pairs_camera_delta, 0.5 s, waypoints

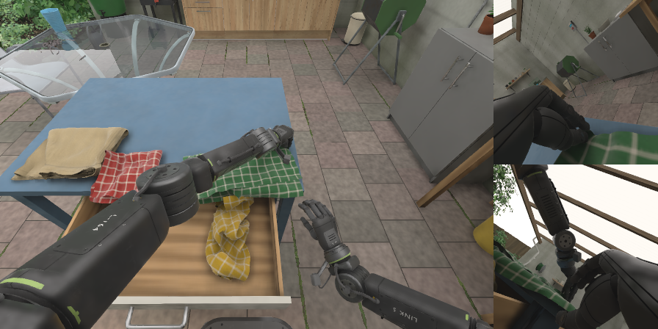R 162 139 622, -39 -38 84, -17 -87 -47, 40, tips 13 13 104, 17 66 105, 3 66 105, -10 66 103, -23 68 92. L 143 -72 769, 24 34 91, -55 82 -16, 0, tips 12 -33 105, 21 -40 105, 3 -41 106, -10 -39 102, -23 -40 92. Base. Head 0 50. Camera 1363, 0 -64 -77

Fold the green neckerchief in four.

R: position x=+3 y=-3 z=+3 rotation rx=+0.4 ry=+0.3 rz=+0.4 grip=-9 thumb thumb_x=+0 thumb_y=+5 thumb_z=+0 index index_x=+0 index_y=-5 index_z=+0 middle middle_x=+0 middle_y=-5 middle_z=+0 ring ring_x=+0 ring_y=-6 ring_z=+0 little little_x=+0 little_y=-3 little_z=+0 | L: position x=+0 y=+0 z=+1 rotation rx=+0.4 ry=+0.3 rz=-0.3 thumb thumb_x=+1 thumb_y=-18 thumb_z=-7 index index_x=-5 index_y=+9 index_z=-4 middle middle_x=+1 middle_y=+6 middle_z=-3 ring ring_x=+0 ring_y=+0 ring_z=+0 little little_x=+0 little_y=+0 little_z=+0 | head pan=-0.2 tilt=+0.0
